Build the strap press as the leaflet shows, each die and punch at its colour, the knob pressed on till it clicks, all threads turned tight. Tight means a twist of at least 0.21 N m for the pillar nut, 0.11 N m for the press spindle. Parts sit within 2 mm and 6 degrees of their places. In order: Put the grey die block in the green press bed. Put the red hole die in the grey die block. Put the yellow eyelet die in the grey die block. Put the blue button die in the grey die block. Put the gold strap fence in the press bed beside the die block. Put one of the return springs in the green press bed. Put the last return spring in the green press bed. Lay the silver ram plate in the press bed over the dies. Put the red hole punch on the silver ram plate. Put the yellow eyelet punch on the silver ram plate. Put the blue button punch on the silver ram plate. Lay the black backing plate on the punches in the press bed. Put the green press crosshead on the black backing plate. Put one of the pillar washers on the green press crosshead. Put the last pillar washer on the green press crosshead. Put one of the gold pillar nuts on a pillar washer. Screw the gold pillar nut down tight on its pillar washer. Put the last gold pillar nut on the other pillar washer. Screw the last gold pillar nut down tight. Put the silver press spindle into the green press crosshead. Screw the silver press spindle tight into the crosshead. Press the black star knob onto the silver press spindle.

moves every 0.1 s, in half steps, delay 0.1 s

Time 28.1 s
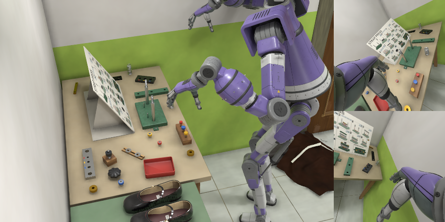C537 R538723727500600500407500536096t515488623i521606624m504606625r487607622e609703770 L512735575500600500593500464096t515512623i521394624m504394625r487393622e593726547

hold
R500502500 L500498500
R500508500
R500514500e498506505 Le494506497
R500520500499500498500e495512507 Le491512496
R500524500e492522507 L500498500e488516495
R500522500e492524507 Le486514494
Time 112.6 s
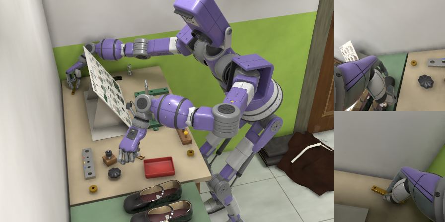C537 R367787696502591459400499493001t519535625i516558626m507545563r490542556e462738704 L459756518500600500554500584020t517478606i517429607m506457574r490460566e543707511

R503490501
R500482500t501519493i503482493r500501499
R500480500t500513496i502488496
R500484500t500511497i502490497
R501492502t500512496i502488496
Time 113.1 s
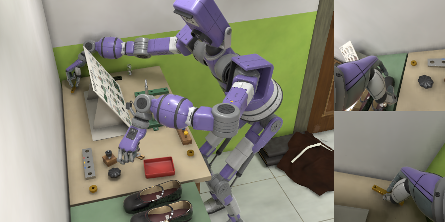C537 R368783696503591459400500493002t519535625i516559626m507545563r490543556e463737705 L459756518500600500554500584020t517478606i517429607m506457574r490460566e543707512

Rt500514495i502486495
Rt500517494i502484494
Rt500518493i503482493
Rt501520492i504480492
Rt501522492i504478491
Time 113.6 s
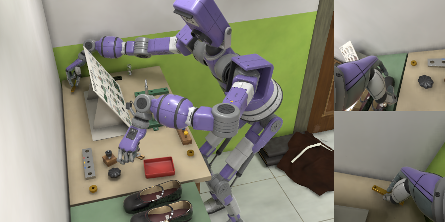C537 R368783697503591459400500493001t519536625i516559626m507545563r490543555e463737706 L459756518500600500554500584020t517478606i517429607m506457574r490460566e543707512

hold
Rt501521492
R505496502497504499500
R515488508491514500500
R525484514485522501500e553520569
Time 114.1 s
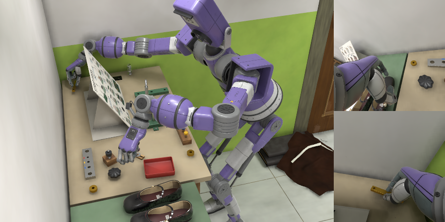C537 R369782697501590457400500498001t518536625i518559626m507545563r490543556e466740710 L459756518500600500554500584020t517478606i517429607m506457574r490460566e543707511

R535484518482528501500
R539488518480530501500
R541490517480532504500
R540490515481530503500
R536492512486526503500e549450558
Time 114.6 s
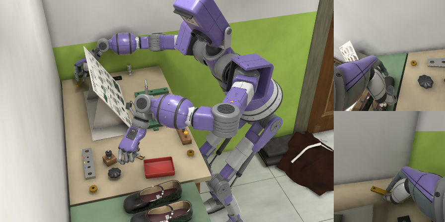C537 R377779701487583445403499522001t518536625i518559626m507545563r490543555e481740726 L459756518500600500554500584020t517478606i517429607m506457574r490460566e543707512

R531496511488524502500e538442545
R530500509489522501500e533460532
R531500506492520502500e536488524
R533500510494518501500
R534500513494518501500
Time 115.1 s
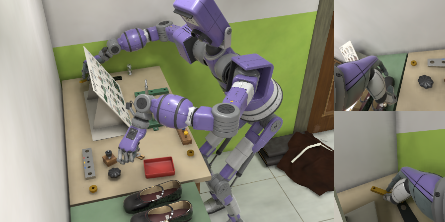C537 R386778703472576442410500543001t518536625i518559626m507545563r490543555e494731738 L459756518500600500554500584020t517478606i517429607m506457574r490460566e543707511

R547496520496524502500
R567492527500528500500t503521492
R580484534504524498500
R584480534508516493500
R582478531513504491500
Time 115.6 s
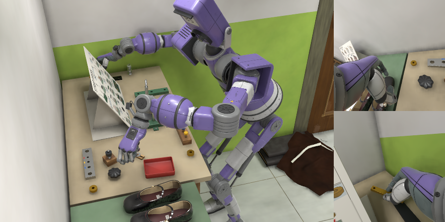C537 R403775710461577450421499561001t519536625i518559626m507545563r490543555e515746740 L459756518500600500554500584020t517478606i517429607m506457574r490460566e543707512

R581474529514494488500
R580470525514488488500e559484513
R580466523516482487500
R579464521515476490500
R577462517513472491500
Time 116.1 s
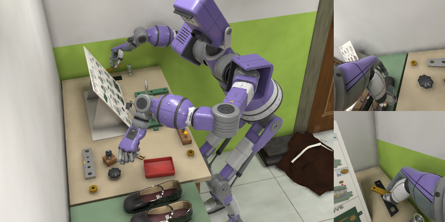C537 R425766718473587458415499552001t519536625i518559626m507545563r490543555e531743742 L459756518500600500554500584020t517478606i517429607m506457574r490460566e543707512

R577464513511468492500
R577464508511462494500
R568470500507460496500
R557478492504460495500
R546488484501460497500
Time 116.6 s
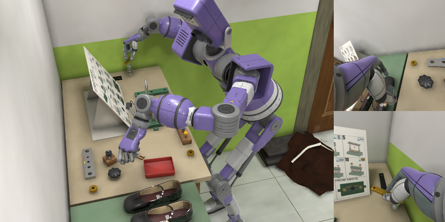C537 R445758719489591460403499523001t519536625i518559626m507545563r490543555e543741742 L459756518500600500554500584020t517478606i517429607m506457574r490460566e543707511

R536500478499458498500
R523514472497460499500
R512528464497460499500
R500544457497462499500
R491560453497462499500
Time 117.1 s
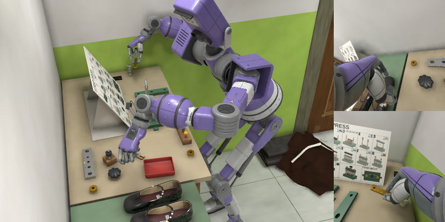C537 R451763711505591459401499487001t519536625i518559626m507545563r490543555e543743741 L459756518500600500554500584020t517478606i517429607m506457574r490460566e543707512

R483570455497466499500
R479576457497468499500
R482570467500476500500
R489556479501486502500
R494534489501494502500e491500500
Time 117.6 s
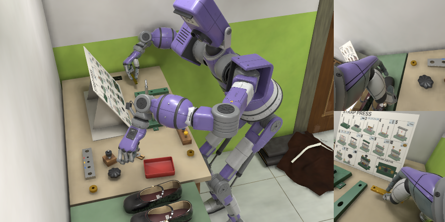C537 R446781701515590460407499463001t519536625i518559626m507545563r490543555e534747741 L459756518500600500554500584020t517478606i517429607m506457574r490460566e543707512

R498514496500498500500
hold
hold
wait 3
R500506500500506500500
R500514500503512501500
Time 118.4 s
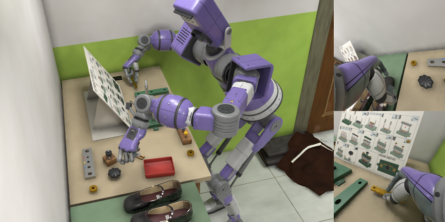C537 R446783701515590460407499462001t519536625i518559626m507545563r490543555e534746741 L459756518500600500554500584020t517478606i517429607m506457574r490460566e543707512

R502516499503512501500
R502514499501508502500
R500514500
R500514500500502500500
hold
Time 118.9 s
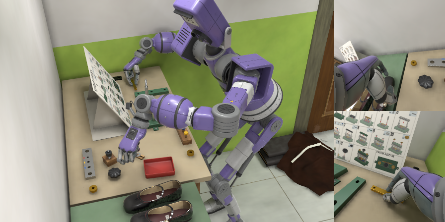C537 R446787701512591460405499470001t519536625i518559626m507545563r490543555e536748740 L459756518500600500554500584020t517478606i517429607m506457574r490460566e543707512

hold
Rt502516495i501482493
Rt501506498i500494498
Rt500499500i500501500
Rt500499500i500502500
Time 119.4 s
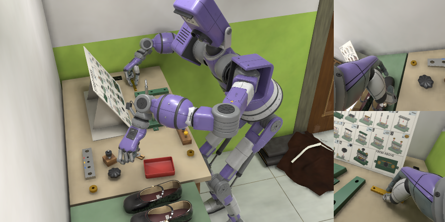C537 R446788701511591460405499470003t520534625i518559626m507545563r490543555e536748740 L459756518500600500554500584020t517478606i517429607m506457574r490460566e543707512

Rt500499500i500502500
Rt500498500i500503500
Rt499495500i499506500m500499502r500499502
Rt497493499i499508499m500499505r500499505
Rt495492499i498508499m500498507r500497506
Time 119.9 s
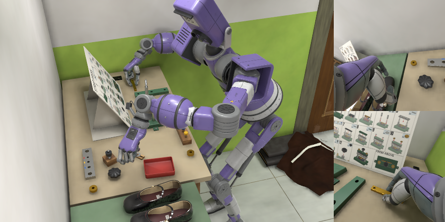C537 R446788701511591460405499470007t519531625i518563625m507544565r490542558e536748740 L459756518500600500554500584020t517478606i517429607m506457574r490460566e543707512

Rt494493500i497506500m500499507r500498507
Rt494495500m499500506r500499505
R501504502t496499500i498499500m499501505r500500504
Rt498507499i500495499m500501502r500500501
Rt500515497i502487497m500500497r500500498
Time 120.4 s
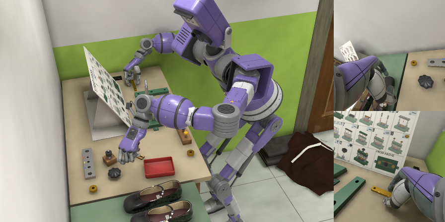C537 R446787701511591460405499470013t516528624i515568625m506544574r490540565e536748740 L459756518500600500554500584020t517478606i517429607m506457574r490460566e543707512

R501502502t501520494i503482494m500500497r500500497
R501484497503500501500t500517495i502486495m500500497r500500497
R502464492508502502500t500509498i501492498m500500497r500500497
R505452484516504505500t500500501i499501501m500500497r500500497
R506452477522506506500t500497501i499503501m500500497
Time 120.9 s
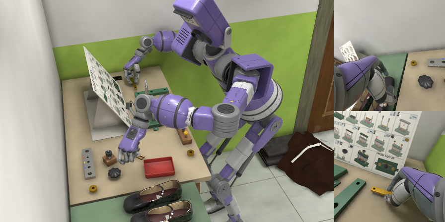C537 R447783700510593464404499471001t515536623i516561624m506544569r490540561e537746741 L459756519500600500554500584020t517478606i517429607m506457574r490460566e543707512

R505462479521506505500m500500497r500501498
R505474484515504503500t499493501i499504501m500500503r500500506
R501488490r500499506
R501496497503500501500r500500506
R500500500t500498500m500500502r500500502
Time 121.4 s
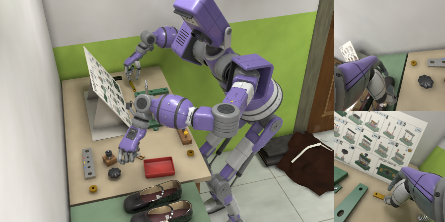C537 R447776696506597476403500475010t515530624i515565625m506543570r490540565e536742742 L459756518500600500554500584020t517478606i517429607m506457574r490460566e543707512

Rm500500502
Rm500500502
R497502499m500500502 B500500499
R495500496m500500502 B499501497
R492500493500498500500 B498502495
R490500490500496500500 B498502494
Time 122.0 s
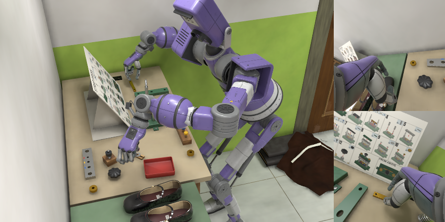C537 R447776696506597477403500475011t515529624i515566625m507543573r490540566e536742743 L458756519500600500555500584020t517478606i517429607m506457574r490460566e543707512

R486500487500496500500 B498502492
R483500486500496500500 B497503490
R482500483500496500500 B497504488
R481500481500496500500 B496504487
R476500477500494500500 B496504485
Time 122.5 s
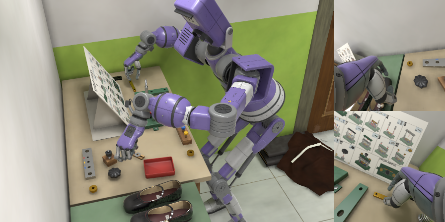C537 R448776696506597477403500475011t515529624i515566625m507543574r490540566e535741744 L457756522500600500557500582020t517478606i517429607m506457574r490460566e541707512

R473500476500492500500 B495505484
R471500475500492500500 B495505483
R470498473498494501500 B495506481
R469500471498494501500 B495506480
R467500468500492500500 B494506479
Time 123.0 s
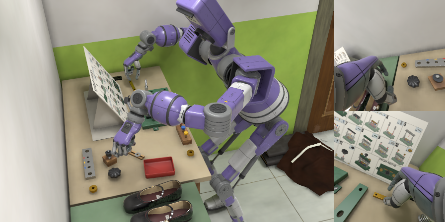C537 R447776696506597476403500475011t515529624i515566625m507543574r490540566e535738746 L453756528500600500563500578020t517478606i517429607m506457574r490460566e537707512

R464500467500490500500 B493506478
R464500467500490500500 B493507477
R463500465501490502500 B493508477
R462500464501490502500 B493508476
R462498464498492501500 B493507476
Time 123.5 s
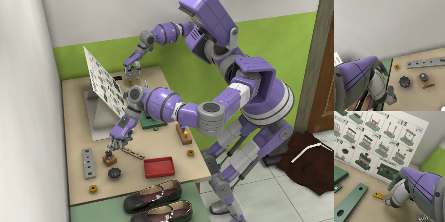C537 R447776696507597477404500474011t515528624i515566625m507543574r490540566e534730748 L449756537500600500569500572020t517478606i517429607m506457574r490460566e531707514

R460500465498492501500 B493507475
R460500465500490500500 B493507475
R459500463500490500500 B493507475
R459500463500490500500 B493508475
R463500465500490500500 B493508476
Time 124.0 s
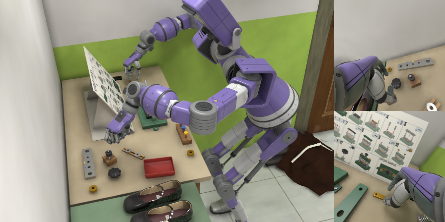C537 R447776696507597477403500474011t515528624i515566625m507543574r490540566e533717748 L446756546500600500575500566020t517478606i517429607m506457574r490460566e525707516

R463498465501490502500 B493507476
R463500465498492501500 B494507477
R465502469498492501500e452478478 B494507478
R465500469500492500500 B494507479
R468500470500492500500 B494506479
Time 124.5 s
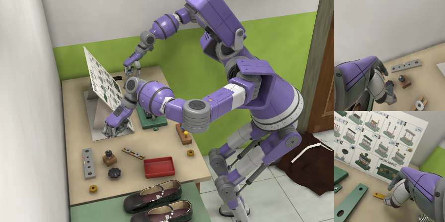C537 R447776696507597477403501474011t515528624i515566625m507543574r490540566e532705742 L443756556500600500581500558020t517478606i517429607m506457574r490460566e519707518

R469498471501492502500 B495505481
R471500475501492502500 B495505482
R472500477500494500500 B495505483
R476500477498494501500 B495505484
R478500480 B496504486
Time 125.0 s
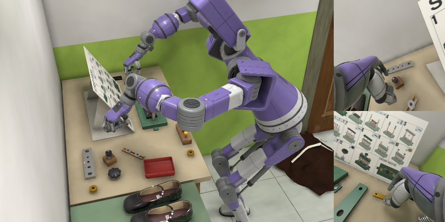C537 R447776696506597476403500474011t515528624i515566625m507543574r490540566e533703738 L442756563500600500585500553020t517478606i517429607m506457574r490460566e515707521

R480500484500496500500 B497504488
R483502484 B497503490
R486500487500496500500 B497503491
R490500490 B498502493
R493500495500498500500 B498502494
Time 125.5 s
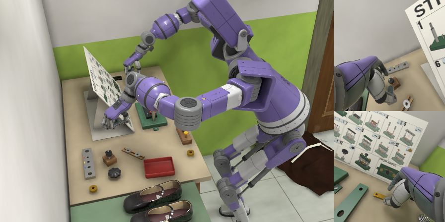C537 R448776696506597476403500475011t515528624i515566625m507543574r490540566e533703736 L441756567500600500587500550020t517478606i517429607m506457574r490460566e513707522

R493500495
B500500498
hold
hold
hold
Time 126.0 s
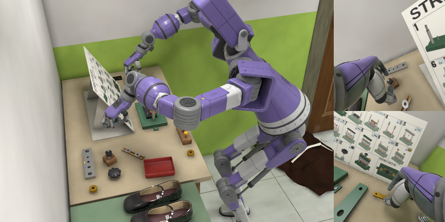C537 R447776697506597476403500475011t515528624i515566625m507543574r490540566e534702736 L441756568500600500587500549020t517478606i517429607m506457574r490460566e512707522

hold
hold
R502498504
R502494508502500499500
R506488515504502500500
